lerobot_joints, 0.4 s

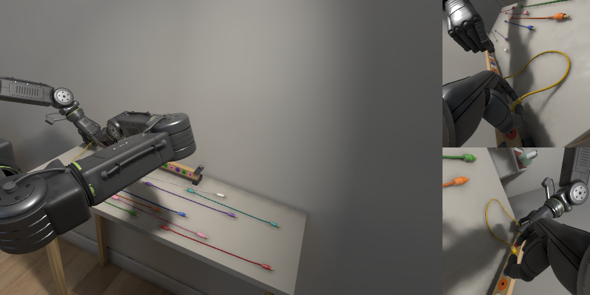R joints 100 23 -115 93 82 -22 -20, 574 39 77, 48 3 -88, 0 100 4, 10, tips 14 24 91, 14 56 91, 5 36 62, -8 34 55, -18 33 50. L joints 88 40 -105 72 128 -48 -82, 608 164 29, 25 -1 -97, 3 100 0, 2, tips 15 -28 91, 15 -47 92, 6 -37 55, -9 -35 49, -18 -35 45. Torso joints 639. Base. Camera -138 -559 647, 84 23 -50, 35 -92 16
{"right_j1.pos": 99.6, "right_j2.pos": 22.7, "right_j3.pos": -114.6, "right_j4.pos": 92.8, "right_j5.pos": 82.2, "right_j6.pos": -22.5, "right_j7.pos": -20.3, "right_grip.pos": 12, "right_thumb_x.pos": 14.1, "right_thumb_y.pos": 23.6, "right_thumb_z.pos": 90.6, "right_index_x.pos": 14.4, "right_index_y.pos": 55.9, "right_index_z.pos": 91.5, "right_middle_x.pos": 5.5, "right_middle_y.pos": 36.3, "right_middle_z.pos": 62.4, "right_ring_x.pos": -8.5, "right_ring_y.pos": 33.6, "right_ring_z.pos": 55.3, "right_little_x.pos": -18.0, "right_little_y.pos": 32.6, "right_little_z.pos": 49.7, "left_j1.pos": 88.4, "left_j2.pos": 40.0, "left_j3.pos": -105.5, "left_j4.pos": 72.4, "left_j5.pos": 128.3, "left_j6.pos": -47.5, "left_j7.pos": -82.1, "left_grip.pos": 3, "left_thumb_x.pos": 15.2, "left_thumb_y.pos": -27.7, "left_thumb_z.pos": 91.1, "left_index_x.pos": 15.4, "left_index_y.pos": -47.3, "left_index_z.pos": 91.7, "left_middle_x.pos": 5.5, "left_middle_y.pos": -37.5, "left_middle_z.pos": 55.0, "left_ring_x.pos": -8.6, "left_ring_y.pos": -35.2, "left_ring_z.pos": 49.1, "left_little_x.pos": -18.1, "left_little_y.pos": -34.7, "left_little_z.pos": 44.6, "t1.pos": 638.5, "forward.pos": 0.0, "left.pos": 0.0, "turn_left.pos": 0.0}

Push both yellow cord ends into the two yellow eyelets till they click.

{"right_j1.pos": 99.7, "right_j2.pos": 22.6, "right_j3.pos": -114.6, "right_j4.pos": 92.8, "right_j5.pos": 82.2, "right_j6.pos": -22.5, "right_j7.pos": -20.3, "right_grip.pos": 12, "right_thumb_x.pos": 14.2, "right_thumb_y.pos": 23.7, "right_thumb_z.pos": 90.6, "right_index_x.pos": 14.0, "right_index_y.pos": 55.8, "right_index_z.pos": 91.4, "right_middle_x.pos": 5.5, "right_middle_y.pos": 36.9, "right_middle_z.pos": 61.9, "right_ring_x.pos": -8.5, "right_ring_y.pos": 33.6, "right_ring_z.pos": 55.3, "right_little_x.pos": -17.7, "right_little_y.pos": 32.6, "right_little_z.pos": 49.1, "left_j1.pos": 88.3, "left_j2.pos": 37.4, "left_j3.pos": -105.2, "left_j4.pos": 67.7, "left_j5.pos": 130.3, "left_j6.pos": -51.6, "left_j7.pos": -83.8, "left_grip.pos": 0, "left_thumb_x.pos": 15.7, "left_thumb_y.pos": -31.8, "left_thumb_z.pos": 89.8, "left_index_x.pos": 16.4, "left_index_y.pos": -42.8, "left_index_z.pos": 89.1, "left_middle_x.pos": 5.5, "left_middle_y.pos": -37.5, "left_middle_z.pos": 54.4, "left_ring_x.pos": -8.7, "left_ring_y.pos": -34.9, "left_ring_z.pos": 49.4, "left_little_x.pos": -17.6, "left_little_y.pos": -34.7, "left_little_z.pos": 44.9, "t1.pos": 638.3, "forward.pos": 0.1, "left.pos": 0.0, "turn_left.pos": 0.0}
